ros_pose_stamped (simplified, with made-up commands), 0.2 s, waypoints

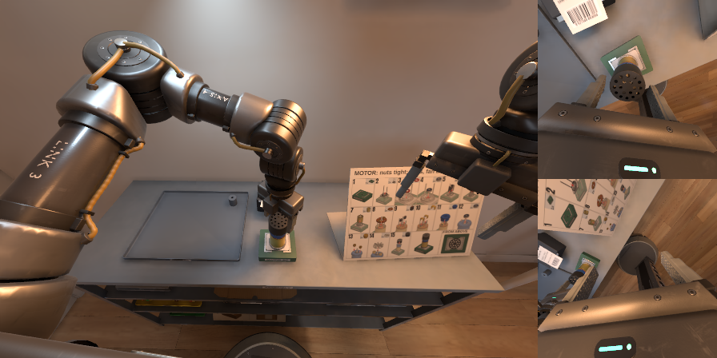R 360 -267 340, 0 0 -100, -63 -77 0, 110. L 431 14 160, 0 0 -100, -58 -81 0, 72. Base. Camera 133 9 588, 73 8 -67, 11 -99 0
right_pose: {position: {x: 0.3597, y: -0.2674, z: 0.3396}, orientation: {x: -0.941, y: 0.337, z: 0.000, w: 0.000}}
right_gripper: {position: 0.1100}
left_pose: {position: {x: 0.4306, y: 0.0136, z: 0.1605}, orientation: {x: 0.952, y: -0.306, z: 0.001, w: 0.001}}
left_gripper: {position: 0.0720}
base: {forward: 0.0000, left: 0.0000, turn_left: 0.000}

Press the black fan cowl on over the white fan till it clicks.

right_pose: {position: {x: 0.3594, y: -0.2672, z: 0.3396}, orientation: {x: -0.941, y: 0.337, z: 0.000, w: 0.000}}
left_pose: {position: {x: 0.4278, y: 0.0131, z: 0.1943}, orientation: {x: 0.952, y: -0.306, z: 0.001, w: 0.001}}
left_gripper: {position: 0.0900}
